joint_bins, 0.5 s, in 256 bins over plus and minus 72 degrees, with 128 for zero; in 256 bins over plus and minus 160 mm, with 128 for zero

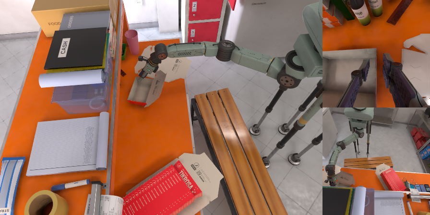R joints 40 87 -78 47 77 -64 -154, 1019 -198 58, 55 1 -83, -27 -94 -19, 28. Torso joints 575. Camera 862 752 1230, 3 -52 -85, -100 4 -6

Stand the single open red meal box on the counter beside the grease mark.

126 127 128 124 128 129 126 0 128
